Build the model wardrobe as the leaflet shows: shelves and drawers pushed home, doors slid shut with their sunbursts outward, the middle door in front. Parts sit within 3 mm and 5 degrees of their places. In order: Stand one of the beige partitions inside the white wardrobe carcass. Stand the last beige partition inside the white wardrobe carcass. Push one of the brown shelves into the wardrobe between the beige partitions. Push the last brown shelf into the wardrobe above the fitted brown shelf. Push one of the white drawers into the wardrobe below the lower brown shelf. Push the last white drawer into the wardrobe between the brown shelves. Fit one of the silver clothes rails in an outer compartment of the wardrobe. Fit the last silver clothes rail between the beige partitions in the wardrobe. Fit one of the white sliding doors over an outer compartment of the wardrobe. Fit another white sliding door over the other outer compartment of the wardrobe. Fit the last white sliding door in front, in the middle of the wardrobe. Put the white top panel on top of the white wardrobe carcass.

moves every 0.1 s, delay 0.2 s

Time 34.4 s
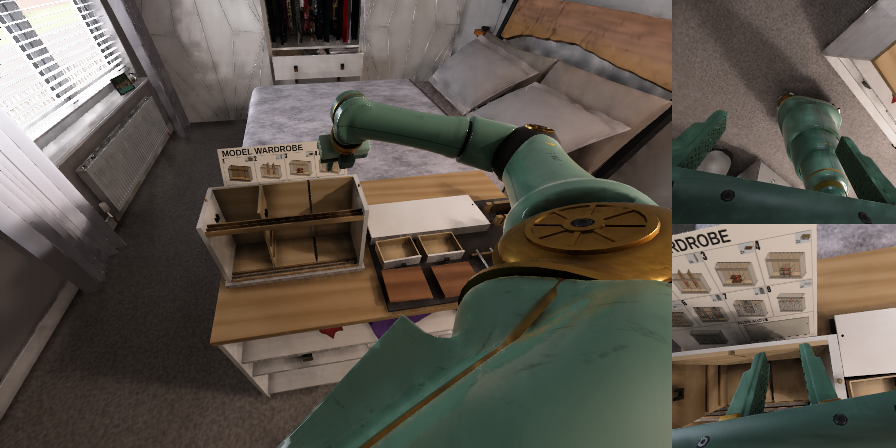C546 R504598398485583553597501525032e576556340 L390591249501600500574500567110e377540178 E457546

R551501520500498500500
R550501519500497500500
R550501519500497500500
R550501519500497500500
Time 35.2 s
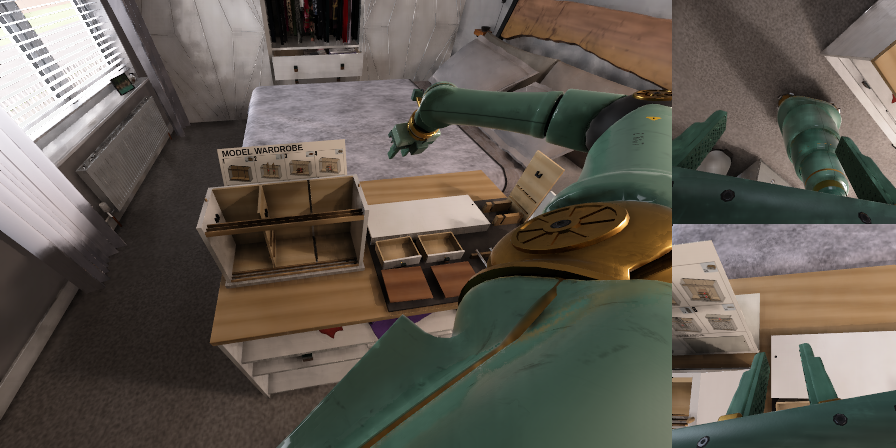C546 R547600414482583552595501532032e597540328 L390591249501600500574500567110e377540178 E457546

R550501519500497500500
R549501519500497500500
R546501518501497499500
R536501514501498499500
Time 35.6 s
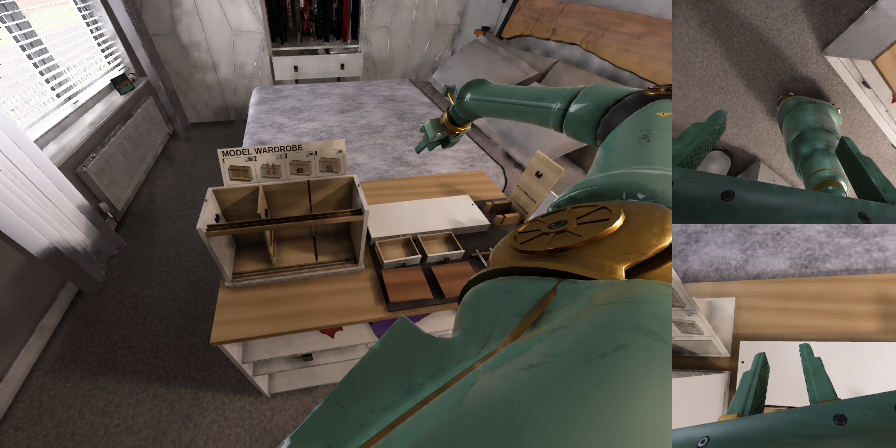C546 R568600423479584551593501536032e599538326 L390591249501600500574500567110e377540178 E457546

R525501509
R512500504
hold
R500500500500500500500
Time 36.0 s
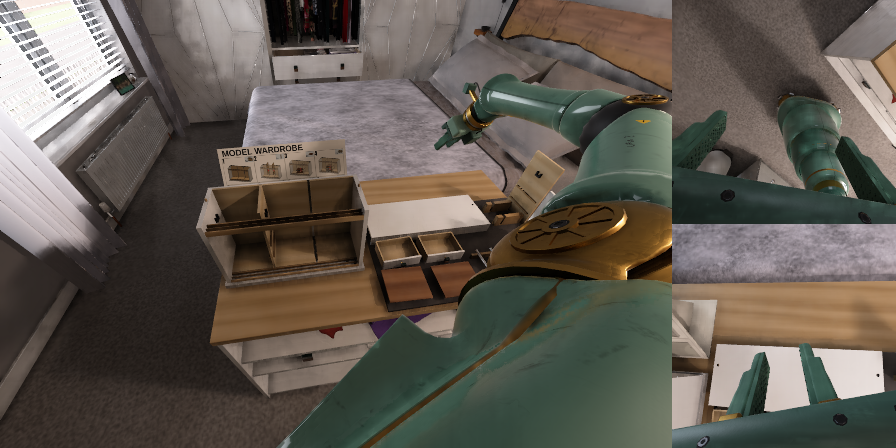C546 R582601428478583551592500539032e596542328 L390591249501600500574500567110e376540178 E457546

hold
hold
hold
hold
R500499500
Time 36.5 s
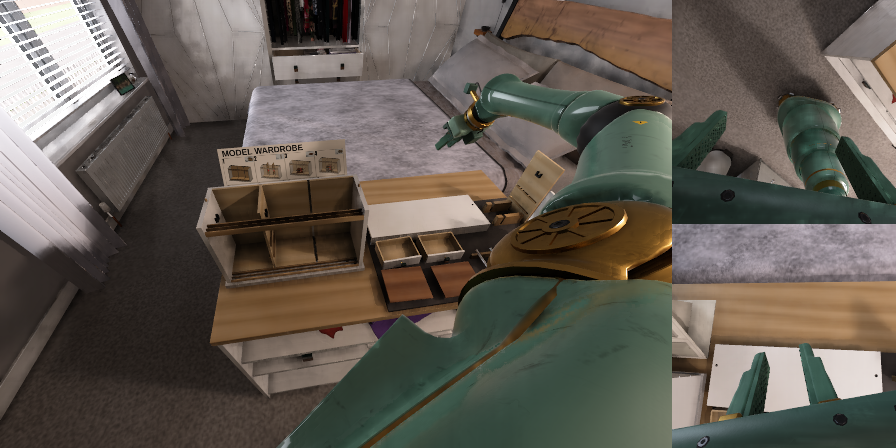C546 R582601428478583551592500539032e596542329 L390591249501600500574500567110e377540178 E457546

R500499501
hold
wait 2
B500498498
B499492493
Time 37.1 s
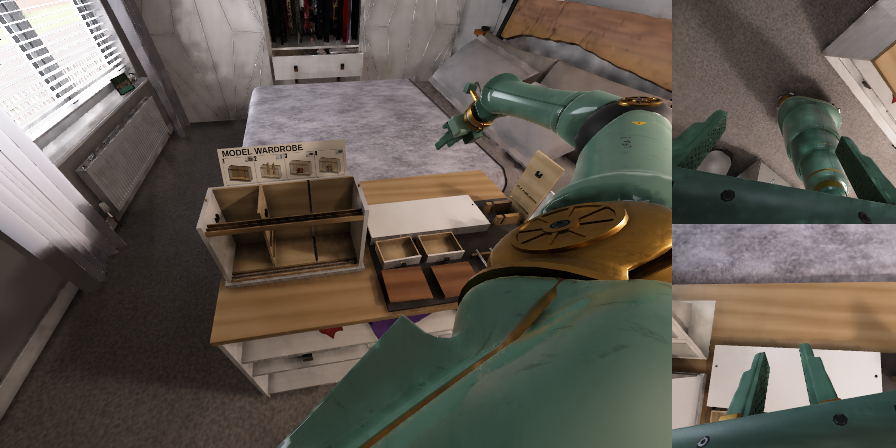C546 R582601428478583551592500539032e596543329 L390591249501600500574500567110e377540178 E457546

B497484487
B495476481
B494469476
B493464471
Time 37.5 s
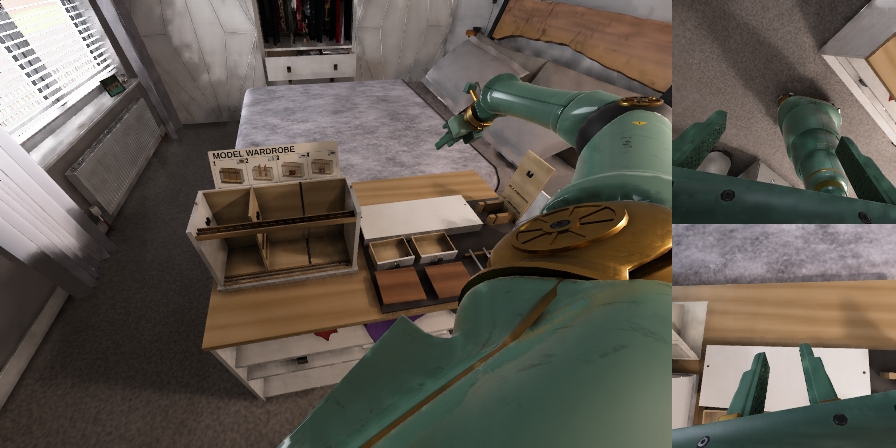C546 R583601428479583551592500538032e595543329 L390592249501600500574500567110e377540177 E457546

B493461468
B492459467
B492458466
B492459466
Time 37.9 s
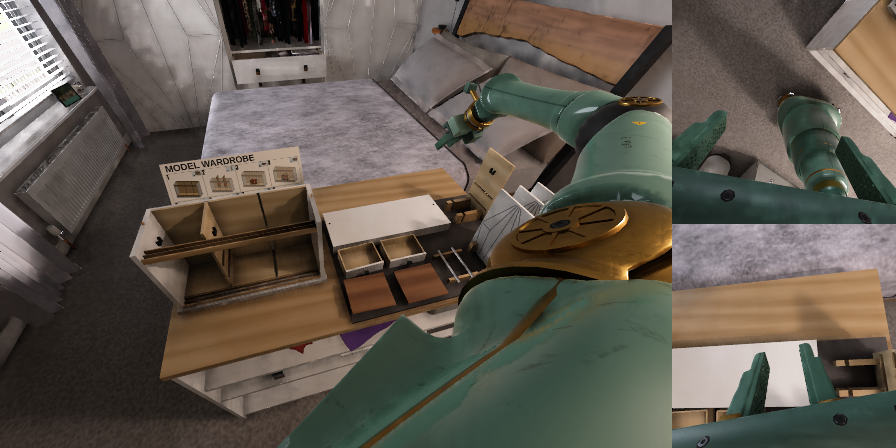C546 R582601428478583551592500539032e593543329 L390591249501600500574500567110e375540176 E457546

B492462469
B493466473
B495472478
B497479483
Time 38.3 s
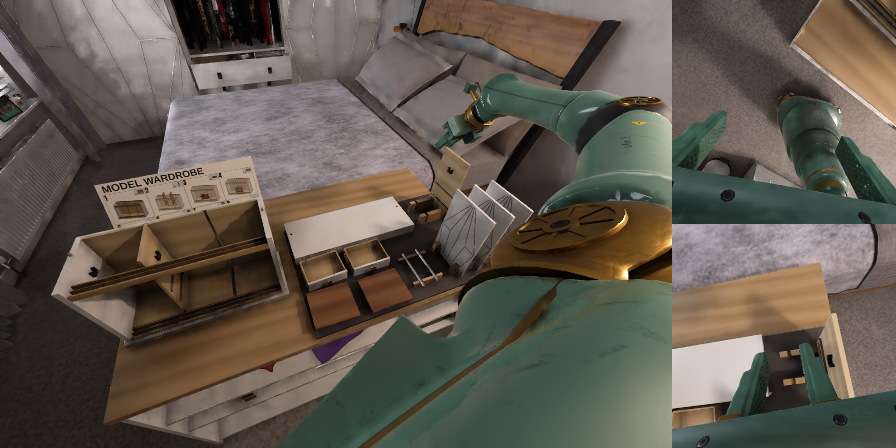C546 R582601428478583551592501539032e593542329 L390591249500600499574500567110e375540176 E457546

R499499499 B498488490
hold
hold
hold
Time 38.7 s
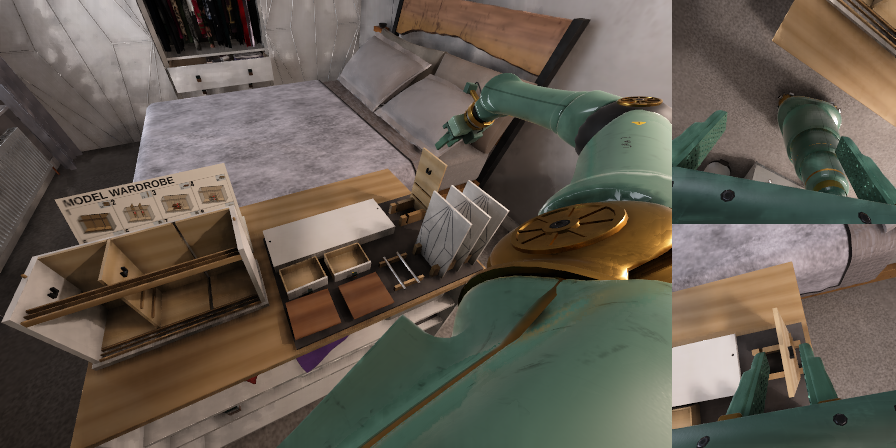C546 R582602428478583551592501539032e595542329 L390591249500600499574500567110e376540178 E457546

hold
hold
hold
hold
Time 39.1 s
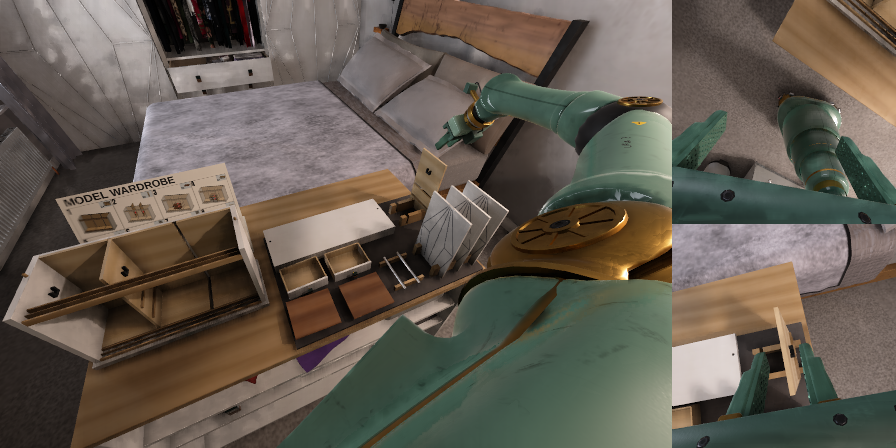C546 R582601428478583551592500539032e596543329 L390591249501600500574500567110e377540178 E457546

R497509500
R495520501
R495523502
R498519501500500499500
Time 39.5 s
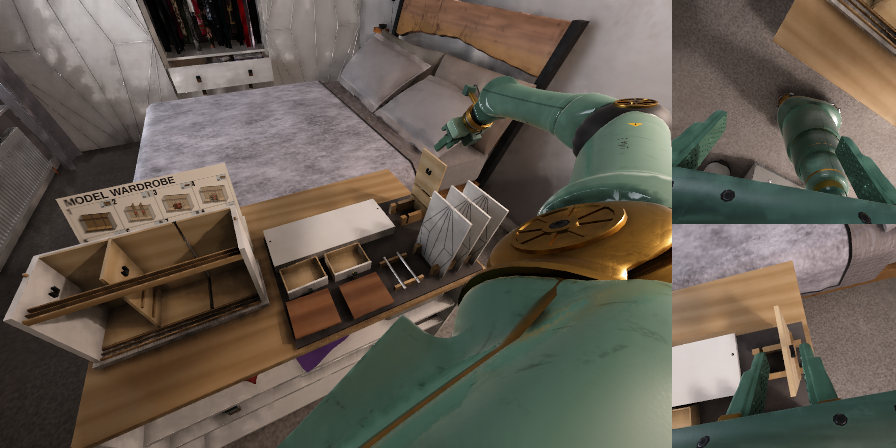C546 R582604429478583551592500539032e595543330 L390591249501600500574500567110e377540179 E457546

R499516500
R500516499
R500516499
R500515500
